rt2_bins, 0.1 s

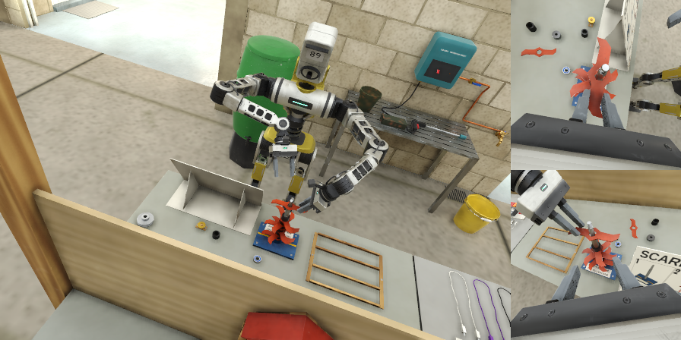R 469 37 308, 63 37 -68, 50 -86 0, 60. L 576 146 261, -1 -50 -86, -100 0 1, 22. Base. Camera 1470 45 1169, -74 -10 -66, -28 94 18

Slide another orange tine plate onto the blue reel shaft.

0 128 128 128 128 128 128 116 128 128 120 128 128 128 226 128 128 128
